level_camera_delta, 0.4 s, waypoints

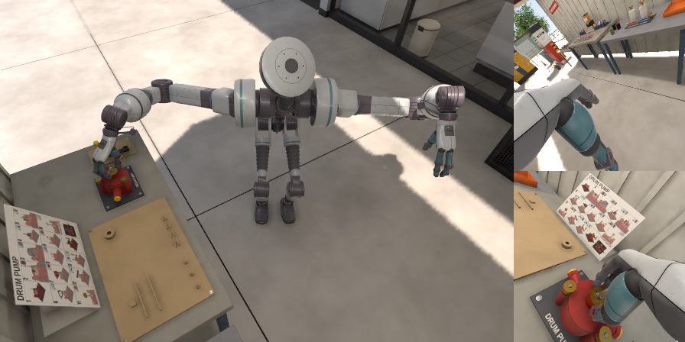R -660 1116 981, -2 100 -4, -55 -4 -83, 37, tips 19 28 153, 35 86 155, 9 86 155. L 705 971 907, 0 100 0, -2 0 100, 119, tips 21 14 152, 30 -130 154, 6 -130 154. Base. Camera 1230, 0 75 66, 100 0 0

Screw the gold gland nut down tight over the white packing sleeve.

R500485500500500500516t502490499i499512499m500510499 L500500500 B500500500
